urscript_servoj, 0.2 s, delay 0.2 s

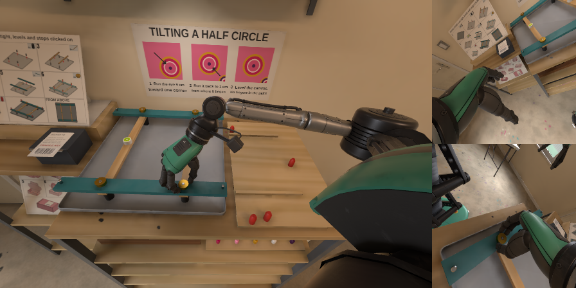R joints 61 64 -64 116 102 -66 -50, 388 -143 85, 1 0 -100, -4 100 0, 27, tips 15 25 124, 24 66 125, 5 67 125, -10 41 60, -22 40 54. L joints 57 105 -44 130 98 -54 9, 398 323 218, 0 -1 -100, -93 37 0, 96, tips 15 12 123, 21 -106 124, 4 -106 125, -13 -107 122, -28 -104 102. Torso joints 280. Base. Head -33 38. Camera 110 -47 491, 61 -43 -67, -54 -84 5
servoj([1.0697, 1.1255, -1.1171, 2.0310, 1.7868, -1.1441, -0.8647]) # right
rq_move(183) # right
set_thumb([0.015, 0.025, 0.124]) # right
set_index([0.024, 0.066, 0.125]) # right
set_middle([0.005, 0.067, 0.125]) # right
set_ring([-0.010, 0.041, 0.060]) # right
set_little([-0.022, 0.040, 0.054]) # right
servoj([0.9944, 1.8282, -0.7683, 2.2608, 1.7088, -0.9471, 0.1525]) # left
rq_move(0) # left
set_thumb([0.015, 0.012, 0.123]) # left
set_index([0.021, -0.106, 0.124]) # left
set_middle([0.004, -0.106, 0.125]) # left
set_ring([-0.013, -0.107, 0.122]) # left
set_little([-0.028, -0.104, 0.102]) # left
set_torso([0.280])
set_base([0.000, 0.000, 0.0000])
set_head([-0.5739, 0.6634])

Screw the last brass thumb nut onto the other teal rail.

servoj([1.0714, 1.1179, -1.1177, 2.0256, 1.7835, -1.1453, -0.8622]) # right
rq_move(200) # right
set_thumb([0.015, 0.024, 0.124]) # right
set_index([0.024, 0.058, 0.126]) # right
set_middle([0.006, 0.059, 0.126]) # right
set_ring([-0.010, 0.041, 0.066]) # right
set_little([-0.021, 0.039, 0.059]) # right
set_base([0.000, 0.000, -0.0002])
